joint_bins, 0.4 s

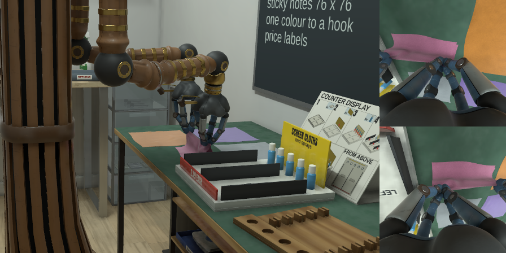R joints -9 -5 -14 100 8 -91 -22, 460 -20 87, 0 17 -98, 71 70 12, 0, tips 0 -11 180, 9 -2 183, 0 9 183, -11 2 181. L joints -18 -10 12 105 12 -94 -38, 461 169 87, -1 -18 -98, -71 70 -12, 1, tips 0 11 179, 11 3 184, -2 -10 184, -12 -2 180. Torso joints 643. Base. Camera -239 -1674 548, 35 91 -23, 94 -35 4

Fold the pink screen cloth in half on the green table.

129 139 129 104 131 141 125 0 128 128 128 128 128 128 128 128 128 128 128 128 129 139 130 104 126 140 122 0 128 128 128 128 128 128 128 128 128 128 128 128 128 128 128 128
